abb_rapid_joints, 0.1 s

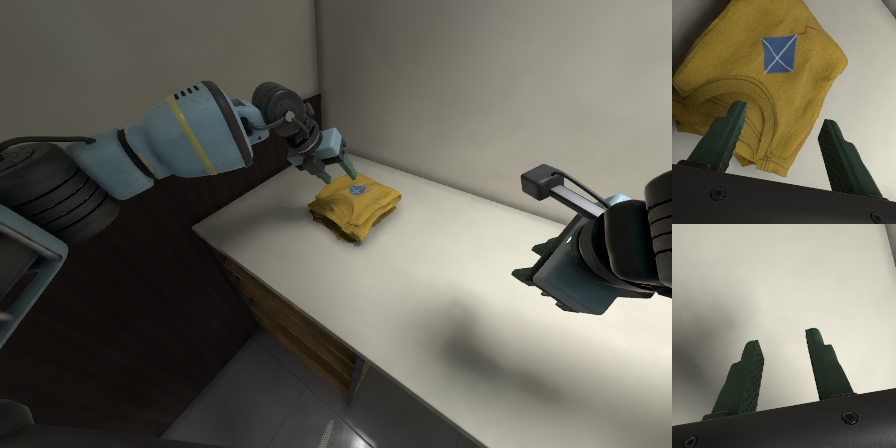R joints 150 57 -100 143 -102 95 -145, 430 -255 181, 50 -20 -84, 61 -61 51, 36. L joints 124 23 -84 75 -89 61 41, 679 39 146, 34 -47 -82, -25 -88 40, 61. Torso joints 321. Base. Head 5 45. Camera 222 7 444, 70 6 -71, 9 -100 0
T_ROB_R: MoveAbsJ [150.0,57.3,-99.6,142.5,-101.9,95.3,-145.5], vmax, fine, tool0;
T_ROB_R: g_MoveTo 36.3;
T_ROB_L: MoveAbsJ [124.0,23.5,-84.4,75.0,-88.8,60.9,40.9], vmax, fine, tool0;
T_ROB_L: g_MoveTo 60.8;
Set_torso [321.2];
Set_base [0.0,0.0,0.0];
Set_head [5.0,45.0];

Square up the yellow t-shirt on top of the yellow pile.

T_ROB_L: MoveAbsJ [121.9,26.4,-83.7,78.8,-90.3,56.4,48.0], vmax, fine, tool0;
T_ROB_L: g_MoveTo 52.8;
Set_base [0.0,-0.1,0.0];
Set_head [5.1,45.0];
